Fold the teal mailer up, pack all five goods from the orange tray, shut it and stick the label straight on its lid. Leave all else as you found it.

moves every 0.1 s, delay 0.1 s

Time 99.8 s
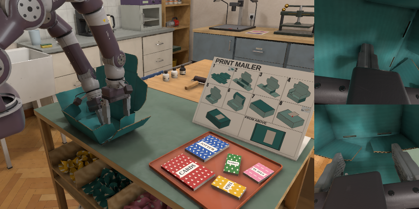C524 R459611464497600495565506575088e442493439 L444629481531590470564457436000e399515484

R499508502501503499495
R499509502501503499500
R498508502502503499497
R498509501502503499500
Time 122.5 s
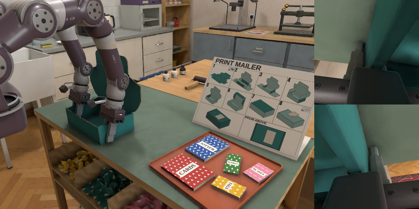C524 R450628454479596479571500429028e446508444 L406628499479596479571500429016e395509493

R500486501510500490500 L500487498509500490500
R501491502507500493500 L501491499507500494500
R503496501 L503496499504500497500
R506499499501500499485 L506499498501500499485
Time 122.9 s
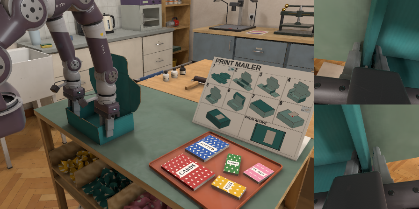C524 R450622455493600493571500429024e442498441 L406622498493600494571500429024e392499489

R512500496500499499500 L511500495
R517500494 L517500492500499500500
R522500492 L522500490
R525500492500499500495 L524500489500499500495
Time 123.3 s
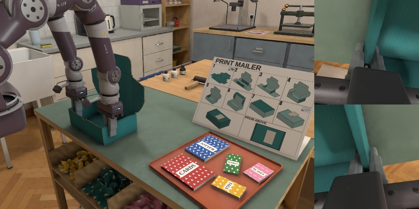C524 R456622453494600493571500430014e446499439 L412622496493600494572500430014e395500486

R527500492 L526500489
R527499492500499499500 L526500490500500499500
R527499492500499499500 L526499489500500499500
R526500492 L525499489500499499500
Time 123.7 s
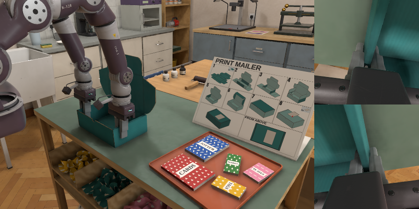C524 R467622450494600493572500431014e453500434 L423622493493600494572501431014e400503481

R526500492500499500500 L525500489
R526499492 L524500489500499499500
R525499492500499499500 L523499490
R523499493 L521499491
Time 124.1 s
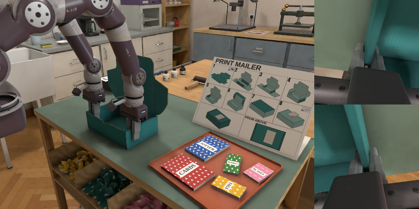C524 R477622447493600494573500432014e457502431 L432622489493600494574501432014e403505478

R517499495 L516499494500500499500
R511499497500500500516 L510500496500500499516
R505499499 L504500498
hold
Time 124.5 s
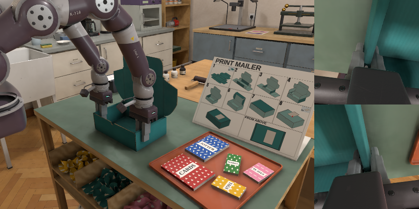C524 R485622445494600494574500433030e461504428 L439622486493600494574501433014e405508476

hold
hold
hold
R499498499 L499497500
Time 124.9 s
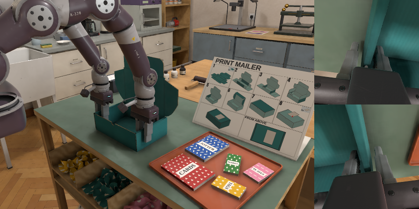C524 R485622445494600494574500433030e461504428 L440622486494600494574500433030e405508475

R499490499501500499500 L499490500501500499500
R498480500502500498500 L499480500502500498500
R498466500503500497500 L498467499503500497500
R498457500504500496500 L498458499504500496500
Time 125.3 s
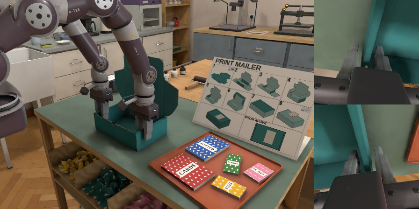C524 R485617445495600496574500433030e458497426 L440617486496600496574500433030e403501474

R498461499503500496500 L498462500503500497500
R499473500502499498500 L498473500502500498500
R500486501 L499486501
R500495501500500500500
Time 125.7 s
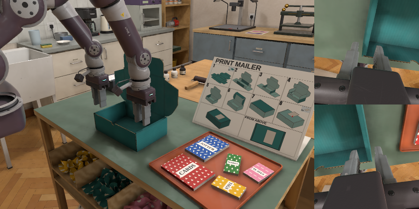C524 R485603445500600500574500433030e454487422 L439603486500600500574500433030e398491472

hold
hold
L498499499
hold
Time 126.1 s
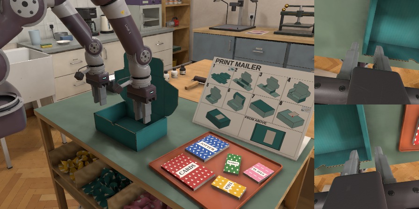C524 R485603445500600500574500433030e454487422 L440603486500600500574500433030e398491472

L498499499
R498499500 L497499500
hold
L498499500
